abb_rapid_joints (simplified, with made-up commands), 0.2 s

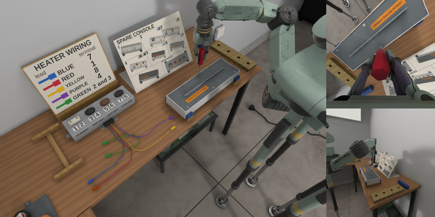R joints 44 115 -69 109 -57 100 -80, 608 126 212, -4 1 -100, 46 89 -1, 28. Torso joints 619. Base. Camera -41 705 960, 51 -28 -81, -51 -86 -2
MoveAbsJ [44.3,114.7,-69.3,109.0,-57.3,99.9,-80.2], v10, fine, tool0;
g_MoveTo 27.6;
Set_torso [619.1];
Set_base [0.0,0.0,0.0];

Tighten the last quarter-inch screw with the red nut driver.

MoveAbsJ [45.3,115.0,-69.0,109.4,-56.8,99.2,-66.5], v20, fine, tool0;
g_MoveTo 0.0;
Set_torso [618.2];
